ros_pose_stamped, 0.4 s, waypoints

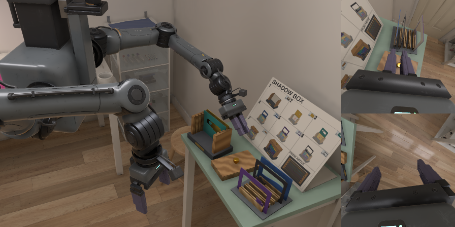R 393 -356 345, 7 2 -100, -39 -92 -5, 94. L 654 144 178, 52 -58 -62, -75 -67 0, 16. Base. Camera 516 -902 999, -12 80 -59, 99 15 1
right_pose: {position: {x: 0.3929, y: -0.3564, z: 0.3447}, orientation: {x: -0.979, y: 0.201, z: -0.031, w: 0.019}}
right_gripper: {position: 0.0940}
left_pose: {position: {x: 0.6543, y: 0.1440, z: 0.1777}, orientation: {x: 0.823, y: -0.367, z: 0.396, w: 0.179}}
left_gripper: {position: 0.0155}
base: {forward: 0.0000, left: 0.0000, turn_left: 0.000}

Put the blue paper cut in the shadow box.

right_pose: {position: {x: 0.3928, y: -0.3565, z: 0.3448}, orientation: {x: -0.979, y: 0.201, z: -0.031, w: 0.020}}
left_pose: {position: {x: 0.7651, y: 0.0325, z: 0.1563}, orientation: {x: 0.823, y: -0.363, z: 0.400, w: 0.176}}
base: {forward: 0.0002, left: 0.0002, turn_left: 0.000}
